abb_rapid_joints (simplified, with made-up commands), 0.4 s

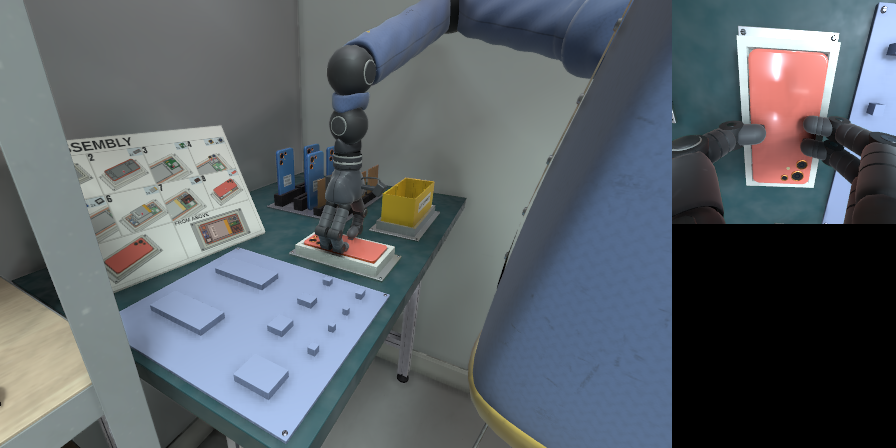R joints 109 31 -116 132 -67 1 85, 541 -98 27, 0 1 -100, -23 97 1, 41, tips 0 -33 156, 15 31 158, -15 31 158. Torso joints 696. Camera 96 413 366, 63 -67 -39, -73 -68 1
MoveAbsJ [108.6,30.7,-116.1,132.1,-67.1,0.9,84.8], v10, fine, tool0;
g_MoveTo 41.2;
Set_thumb [0.0,-32.6,156.1];
Set_index [15.2,31.1,157.6];
Set_middle [-15.2,31.1,157.7];
Set_torso [695.6];

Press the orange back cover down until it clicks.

MoveAbsJ [109.2,31.1,-115.4,132.6,-67.4,1.8,85.1], v20, fine, tool0;
g_MoveTo 37.5;
Set_thumb [0.0,-30.9,157.4];
Set_index [15.2,30.8,159.2];
Set_middle [-15.2,30.9,159.4];
